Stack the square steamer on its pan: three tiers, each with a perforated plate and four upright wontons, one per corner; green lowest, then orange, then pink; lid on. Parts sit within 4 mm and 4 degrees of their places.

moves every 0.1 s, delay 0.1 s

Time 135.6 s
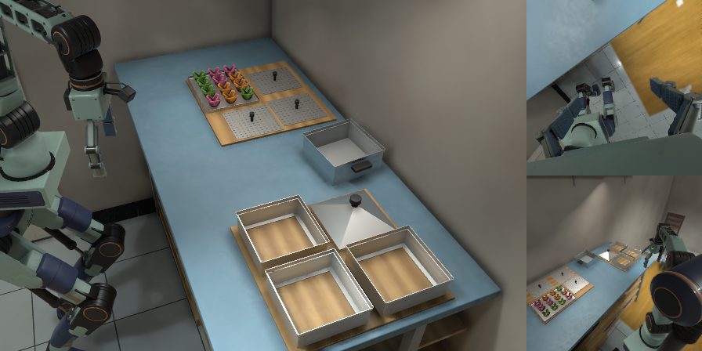C540 R410671476500600500507500400138e340603530

hold
R500498500
R500494500e500494500
R500489500e500487500
R500483500e500481500
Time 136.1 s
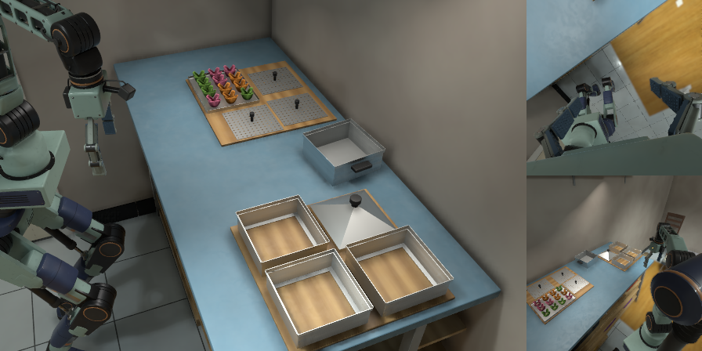C540 R410669476500600500507500400138e340602530

R500479500e500480500
R500474500e500480500
R500474500e500480500
R500478500e500480500
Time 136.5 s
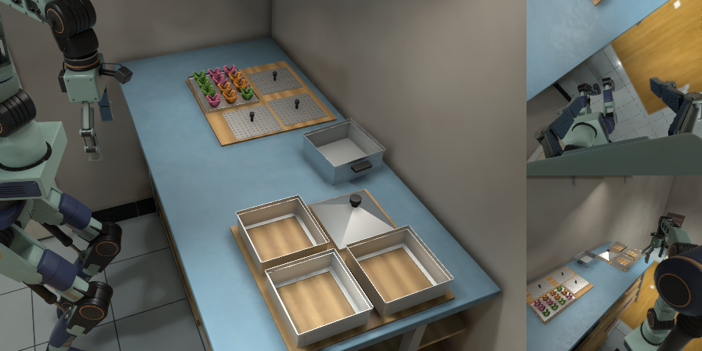C540 R410659476500600500507500400138e340593530

R500481500e500480500
R500481500e500480500
R500480500e500480500
R500481500e500480500
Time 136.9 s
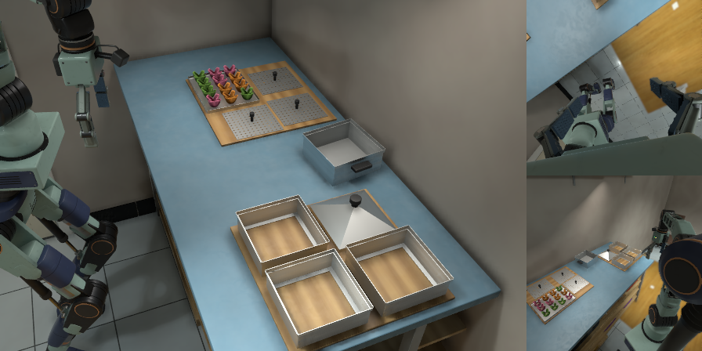C540 R410650476500600500507500400138e340584529

R500481500e500480500
R500479500e500480500
R500481500e500480500
R500480500e500479500
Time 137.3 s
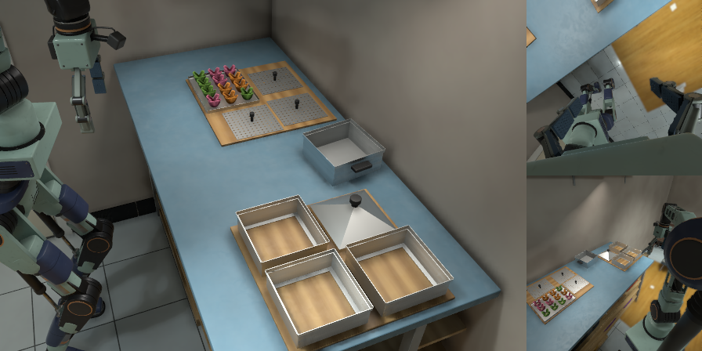C540 R410641476500600500507500400138e340576530

R500479500e500479500
R500480500e500480500
R500480500e500480500
R500481500e500480500
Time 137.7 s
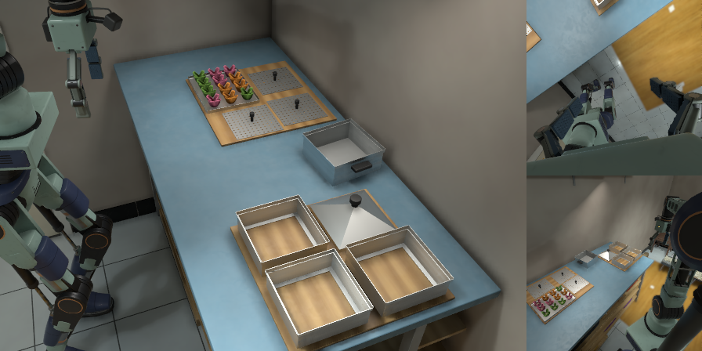C540 R410633476500600500507500400138e340567530

R500483500e500480500
R500487500e500480500
R500493500e500488500
hold
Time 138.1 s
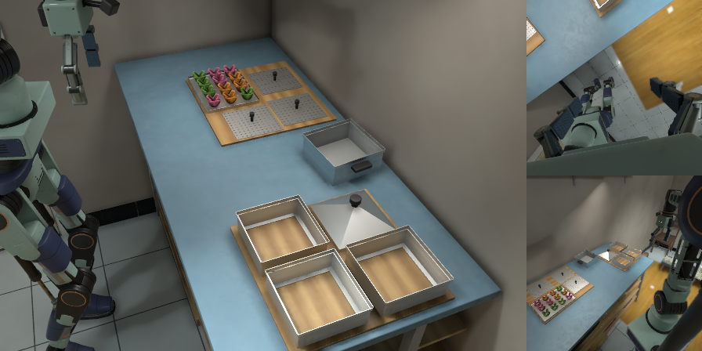C540 R410626476500600500507500400138e340558530

hold
hold
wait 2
B502498502
B507494508
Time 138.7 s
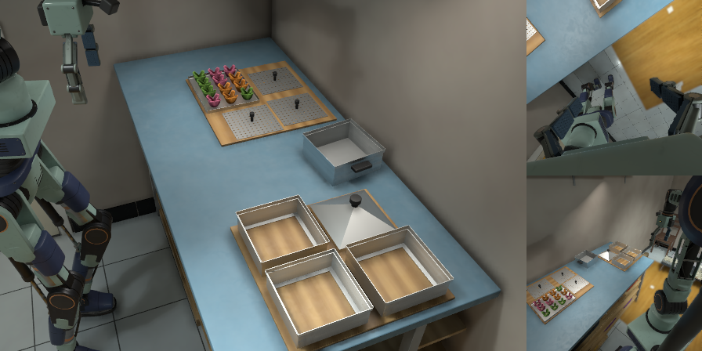C540 R410626476500600500507500400138e340557530

B514487516
B521481524
B528475531
B533472535
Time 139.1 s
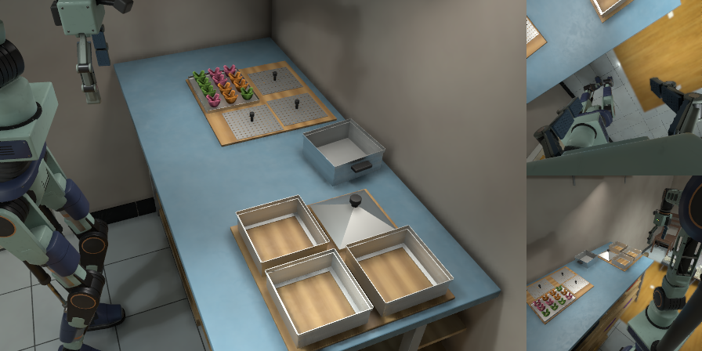C540 R418626475500600500512500401138e346557526

B537468539
B538467541
B536468541
B535470540
